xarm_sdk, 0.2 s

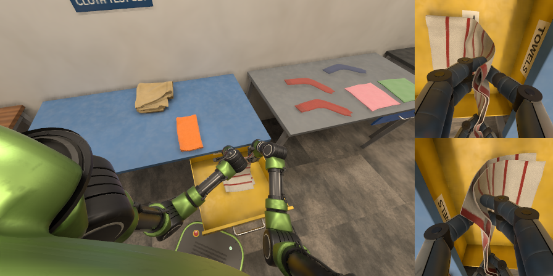R 582 -60 833, 4 15 -99, -83 -55 -11, 0, tips 0 -7 146, 12 4 148, -12 5 147. L 509 48 835, 16 -2 -99, 83 55 12, 0, tips 0 6 146, 12 -5 147, -12 -5 147. Base. Head 20 55. Camera 101 24 1633, 54 20 -82, 34 -94 0
right.set_servo_cartesian([582.0, -60.2, 833.5, -173.5, 5.9, -55.8])
right.set_gripper_position(0)
right.move_thumb(0.0, -6.7, 146.0)
right.move_index(11.5, 4.0, 147.8)
right.move_middle(-11.5, 4.8, 147.0)
left.set_servo_cartesian([509.5, 48.0, 834.8, 173.2, 6.2, 123.0])
left.set_gripper_position(0)
left.move_thumb(0.0, 5.7, 146.3)
left.move_index(11.5, -4.6, 147.2)
left.move_middle(-11.5, -4.8, 147.2)
base.move(0.0, 0.0, 0.0)
head.move(20.0, 54.9)

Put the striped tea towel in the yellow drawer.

right.set_servo_cartesian([589.3, -54.8, 821.3, -174.0, 6.1, -55.3])
right.move_thumb(0.0, 25.9, 124.0)
right.move_index(11.5, -23.5, 131.3)
right.move_middle(-11.5, -20.1, 132.0)
left.set_servo_cartesian([516.6, 54.4, 822.7, 173.1, 6.1, 123.2])
left.move_thumb(0.0, -26.9, 123.9)
left.move_index(11.5, 21.7, 131.8)
left.move_middle(-11.5, 21.0, 132.3)
base.move(-0.1, -0.1, 0.0)
